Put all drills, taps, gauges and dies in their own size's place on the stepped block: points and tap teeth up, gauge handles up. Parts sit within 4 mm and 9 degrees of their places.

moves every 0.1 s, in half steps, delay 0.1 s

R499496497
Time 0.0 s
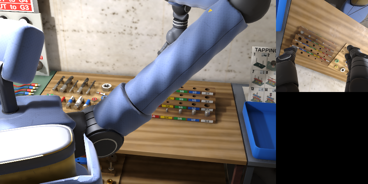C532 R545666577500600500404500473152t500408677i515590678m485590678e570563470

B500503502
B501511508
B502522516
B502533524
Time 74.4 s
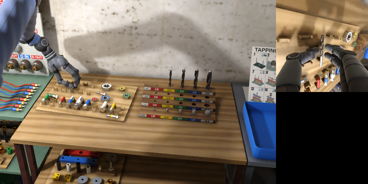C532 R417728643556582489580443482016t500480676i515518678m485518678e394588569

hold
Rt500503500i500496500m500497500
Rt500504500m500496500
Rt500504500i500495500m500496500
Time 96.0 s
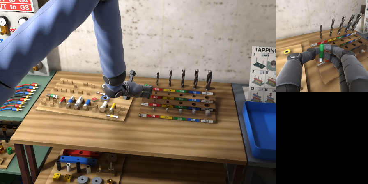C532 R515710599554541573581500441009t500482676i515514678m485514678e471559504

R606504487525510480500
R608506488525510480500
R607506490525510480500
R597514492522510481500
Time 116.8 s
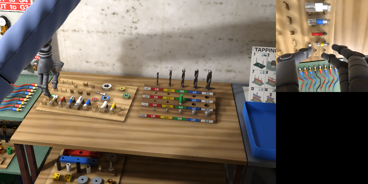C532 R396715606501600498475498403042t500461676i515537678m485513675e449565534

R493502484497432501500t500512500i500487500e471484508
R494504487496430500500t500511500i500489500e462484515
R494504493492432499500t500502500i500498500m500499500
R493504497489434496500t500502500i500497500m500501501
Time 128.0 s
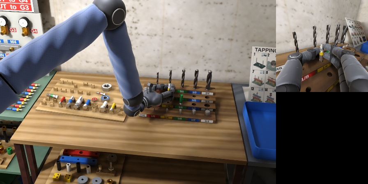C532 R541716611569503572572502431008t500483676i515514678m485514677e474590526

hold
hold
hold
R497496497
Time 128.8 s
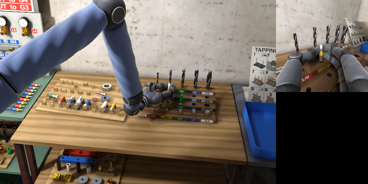C532 R541714610569504572572502431008t500483676i515513678m485514677e474588525

R499496497
Ri500493497
hold
hold
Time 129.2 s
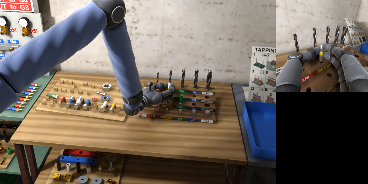C532 R541714610569504572572502431009t500483677i515513678m485515678e474588525

hold
R499496497503500499500
R499496497503500497500
R499498497503500497500
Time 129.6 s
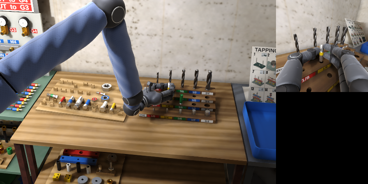C532 R541714610569502572572502431009t500483677i515513678m485515678e474588526

hold
R499500497503500499500
R499504497
R500508496
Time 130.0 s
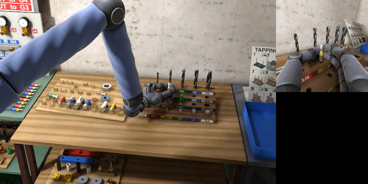C532 R541715610569500572572502431009t500483677i515513678m485515678e473590527

R501508496
R499512497t500510496m500493497
R499516497t500511495i500491496m500492497
R499516497t500512495i500489496m500491497
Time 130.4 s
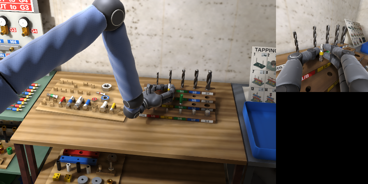C532 R541716610569500572572502431009t500483676i515514678m485515678e473592528

Rt500513495
Ri500488495
Rt500512495i500487495
hold
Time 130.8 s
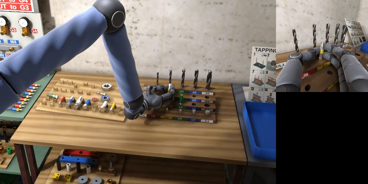C532 R541717610569500572572502431009t500483676i515515679m485514678e474593528

hold
hold
hold
R497496497
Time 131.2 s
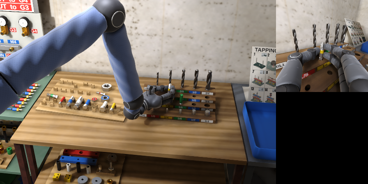C532 R541717610569500572572502431009t500483676i515515679m485514678e474593528

R497490497
R497484497
R499480497t500510496i500489496m500492497
R499484497t500508497i500491496m500493497
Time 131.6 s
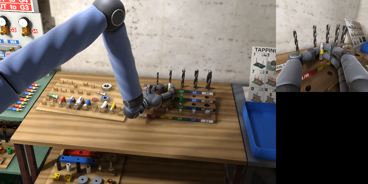C532 R541716610569500572572502431009t500483676i515514678m485514678e473591528

hold
hold
Ri500492497m500494498
hold
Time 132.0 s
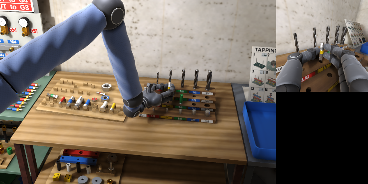C532 R541715610569500572572502431009t500483676i515514678m485514678e473590527

hold
hold
hold
R498496495501500498500
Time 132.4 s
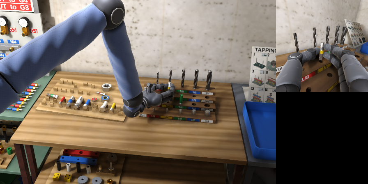C532 R541715610569500572572502431009t500483676i515514678m485514678e473590527

R498496495501500496500
R498496495501500496500
R498496495501500496500
R498498495500500494500
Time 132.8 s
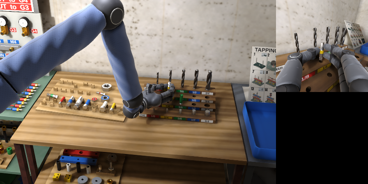C532 R541715610569498572572501431009t500483676i515514678m485514678e472591529

R498498495
R498496495501500496500
R496494494502500494500
hold
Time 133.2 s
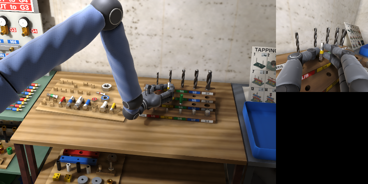C532 R540715609569496572572498431009t500483676i515514678m485514678e471592530

R498496495501500496500
R498498495500500496500
R498500495500500496500
R500502496
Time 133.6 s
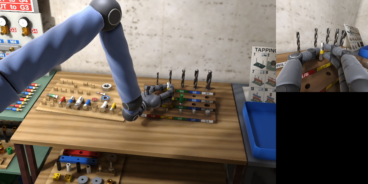C532 R539715609569494572572496431009t500483676i515514678m485514678e470593532

R499504497
R499506497
R499506497
R500510496
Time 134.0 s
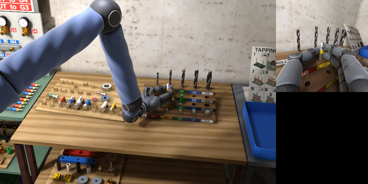C532 R539717609569493572572496431009t500483676i515514678m485514678e470595533

R501510496
R500510496t500509496i500491496m500493497
R500508496500500500500t500511496i500490496m500492497
Rt500512495i500489495m500491496
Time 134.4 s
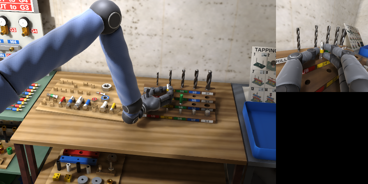C532 R539718609569492572572496431009t500483676i515514678m485514678e470597534

Rt500513495
hold
hold
hold
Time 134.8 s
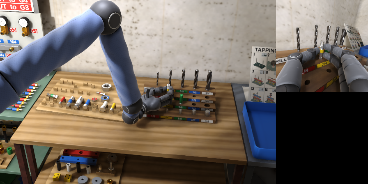C532 R540718609569492572572496431009t500483676i515514678m485514677e470598534

hold
R498498495
R498492495
R500486496
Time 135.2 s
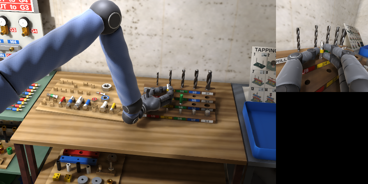C532 R539718609569492572572496431009t500483676i515514678m485514677e470598534

R500482496t500511496i500491497m500493498
Rt500509497i500492498m500494498
hold
Ri500492497
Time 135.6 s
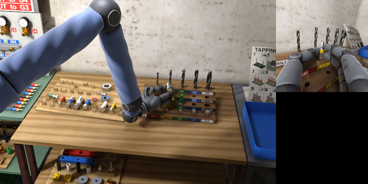C532 R539716609569493572572496431009t500483677i515514678m485515678e470595534

hold
hold
hold
hold
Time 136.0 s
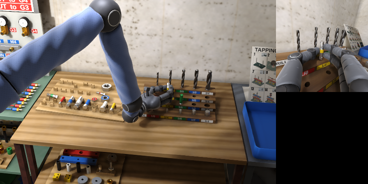C532 R539716609569493572572496431009t500483677i515514678m485515678e470595534

hold
R500496500499500502500
R502496501500500504500
R504496501500500504500e519510484
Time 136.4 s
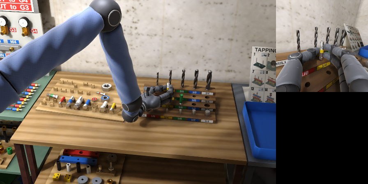C532 R540716609569494572572496431009t500483677i515514678m485515678e470595533

R504496501500500504500
R504496501500500504500
R502494501500500504500
R502498501
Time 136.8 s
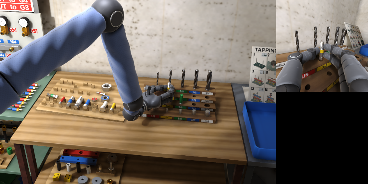C532 R540716610569496572572499431009t500483677i515514678m485515678e472594530

R500504500499500502500
R501506498
R501506498
R500508496
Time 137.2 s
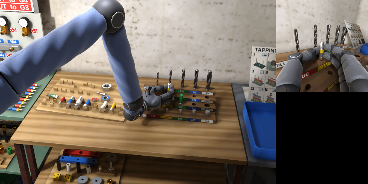C532 R541717610569497572572500431009t500483677i515514678m485515678e473594530

R500508496
R497508497t500510495i500490496m500493497
R497508497t500512495i500489496m500492497
Rt500513494i500488495m500491496
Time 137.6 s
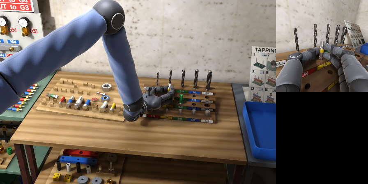C532 R541718610569496572572500431009t500483676i515515678m485514678e473596530

Rt500512495
Rm500491497
hold
hold
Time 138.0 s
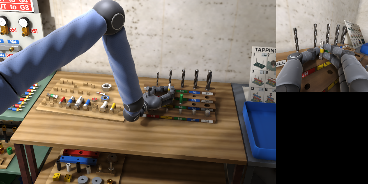C532 R541718610569496572572500431009t500483676i515515678m485514677e473596530

hold
R499502497
R499500497500500500500
R500500496
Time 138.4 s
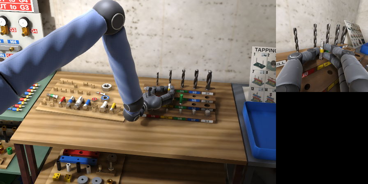C532 R541718611569496572572500431009t500483676i515514678m485514678e473596530

Rt500510496i500490496m500492497
Rt500508497i500491497m500494498
R500494496
hold
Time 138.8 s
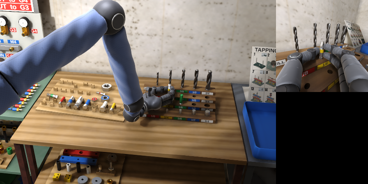C532 R541718610569496572572500431009t500483676i515514678m485514678e473596530

hold
hold
R501498498
R501500498
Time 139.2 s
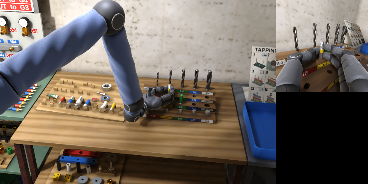C532 R541719610569496572572500431009t500483676i515514678m485514678e473596530

hold
hold
R500496496
hold
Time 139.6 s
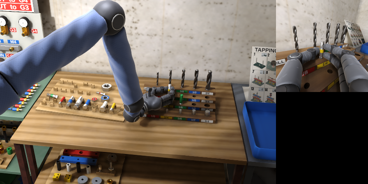C532 R541719610569496572572500431009t500483676i515514678m485514678e473597530

hold
hold
Rt500505498i500496498m500497499
Rt500499500i500499500m500499500
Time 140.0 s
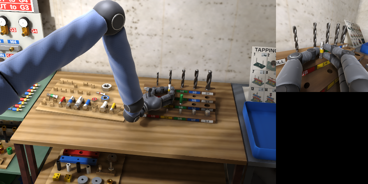C532 R541719610569496572572500431009t500483676i515514678m485514678e473597530

Rt500499500i500502500m500502500
Rt500498500i500503500m500503500
Ri500502500
hold
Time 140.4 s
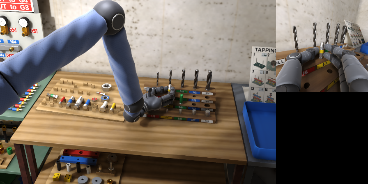C532 R541719610569496572572500431014t500480677i515517678m485516678e473597530

Rt500501500
hold
hold
hold
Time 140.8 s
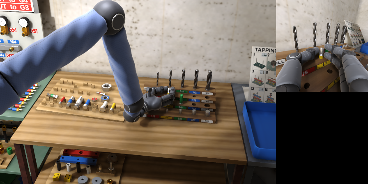C532 R541719610569496572572500431014t500480677i515517678m485517678e473597530

Rt500497500i500505500m500504500
hold
Rt500497500
hold
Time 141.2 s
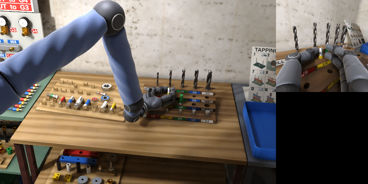C532 R541719610569496572572500431020t500478677i515521678m485520678e473597530

R496494494
R487488484
R478482474
R475478471
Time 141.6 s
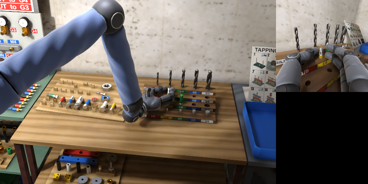C532 R540718608569496572572500431022t500477677i515522679m485521678e473595531

R479482477
R490488488
R498496495
hold
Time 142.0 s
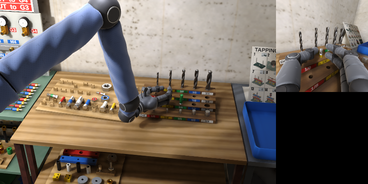C532 R536715605569496572572500431022t500477677i515522679m485521678e470592532

hold
R491480490500500500500t500499500i500501500m500501500
R476464484497500503500
R449458482490496509500m500501500
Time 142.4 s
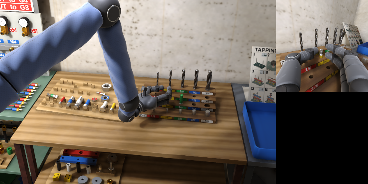C532 R535714604569497572572500431022t500477677i515522679m485521678e469590532

R425464482483494517500
R415476487477494521500
R414486488476492523500
R418492490474490524500
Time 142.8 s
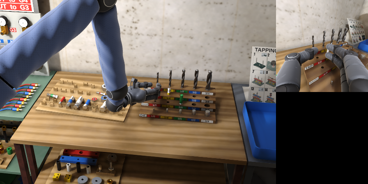C532 R519708601566515574575500433023t500476677i515523679m485522678e468573522

R419494492469490525500
R423494494467492524500e514452430
R430494492468492522500e503456448
R436496493468490522500e490458466
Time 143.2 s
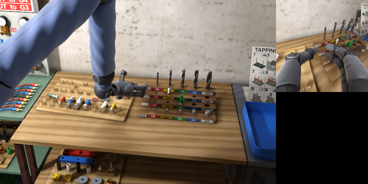C532 R502708600557541572579499438024t500476677i515523679m485522678e470560506

R442496495469490520500
R445498494467490519500
R446500494465490519500
R452500497466490517500
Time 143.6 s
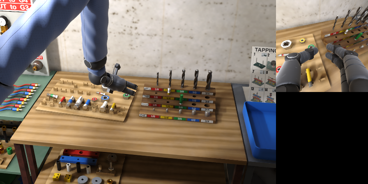C532 R490709599544564563583497445024t500476677i515523679m485522678e466550500

R456500496466490515500
R460500498465490512500
R460502498465488512500
R460504498465488512500
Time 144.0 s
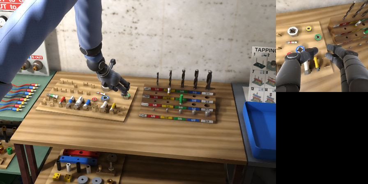C532 R480710598533582547588492452024t500476677i515523679m485522678e460545500

R462502498464488510500
R462504498464488510500
R460504498465488508500
R463504496464488505500
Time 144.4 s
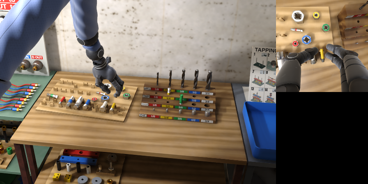C532 R472712597523594527592488463024t500476677i515523679m485522678e455543505

R465506497464488505500
R465512497466488504500
R468518499471490504500
R477524498480494503500
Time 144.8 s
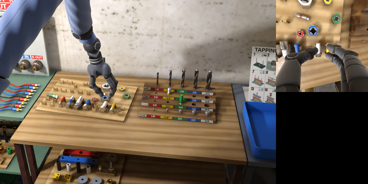C532 R463715597518598504595483475024t500476677i515523679m485522678e447546516

R488528498489496502500
R497518497
R500504496
R500496496
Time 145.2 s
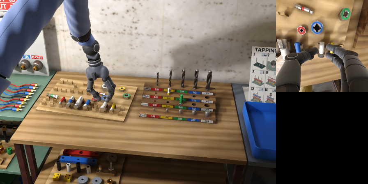C532 R461720597517598496596483478024t500476677i515523679m485522678e445550524

hold
hold
hold
hold
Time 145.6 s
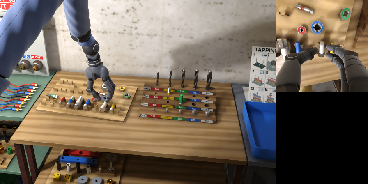C532 R461720597517598497596483478024t500476677i515523679m485522678e445550524

hold
R503508499
R506520500
R506528500
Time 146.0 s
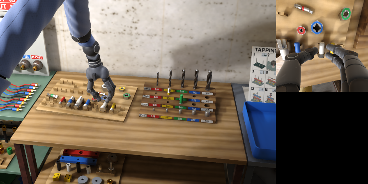C532 R462722597517598497596483478024t500476677i515523679m485522678e445551524

R505528498
R504522495
R502514494
R501506496
